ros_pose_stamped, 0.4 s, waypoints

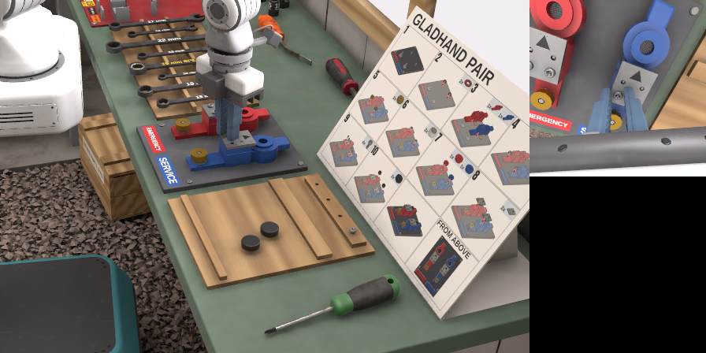R 406 -312 65, 1 0 -100, 56 -83 0, 14. Base. Camera 193 -1447 775, 20 80 -57, 98 -20 5
pose: {position: {x: 0.4059, y: -0.3123, z: 0.0652}, orientation: {x: 0.956, y: 0.292, z: 0.003, w: 0.002}}
gripper: {position: 0.0139}
base: {forward: 0.0000, left: 0.0000, turn_left: 0.000}

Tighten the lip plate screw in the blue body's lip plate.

pose: {position: {x: 0.4060, y: -0.3123, z: 0.0650}, orientation: {x: 0.921, y: 0.390, z: 0.003, w: 0.001}}
gripper: {position: 0.0000}
base: {forward: 0.0002, left: 0.0000, turn_left: 0.000}
